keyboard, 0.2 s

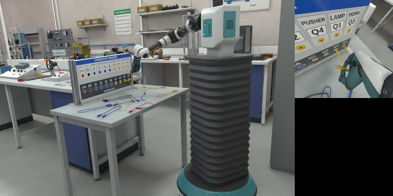R -154 312 2091, -34 91 -26, 1 27 96, 1, tips 19 35 106, 19 57 107, 6 45 63, -10 43 56, -22 42 51. Base. Camera 1256, -1 25 97, 100 6 0

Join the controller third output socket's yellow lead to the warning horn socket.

> d7 r7 w23 i6 e6 j1 x1
